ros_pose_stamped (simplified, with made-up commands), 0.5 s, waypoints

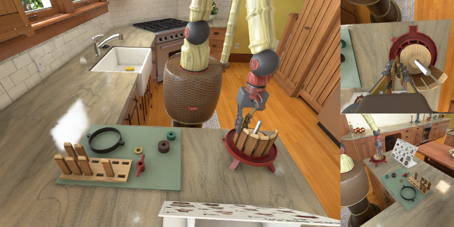R 492 161 168, 0 0 -100, 3 100 0, 10. Base. Camera 1028 -127 653, -79 -1 -62, -2 100 1
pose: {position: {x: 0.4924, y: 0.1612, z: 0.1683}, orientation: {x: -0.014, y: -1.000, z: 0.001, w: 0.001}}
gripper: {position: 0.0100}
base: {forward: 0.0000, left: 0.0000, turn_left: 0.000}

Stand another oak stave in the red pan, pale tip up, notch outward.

pose: {position: {x: 0.4930, y: 0.1618, z: 0.1676}, orientation: {x: -0.014, y: -1.000, z: -0.003, w: 0.000}}
gripper: {position: 0.0241}
base: {forward: 0.0000, left: -0.0001, turn_left: 0.000}
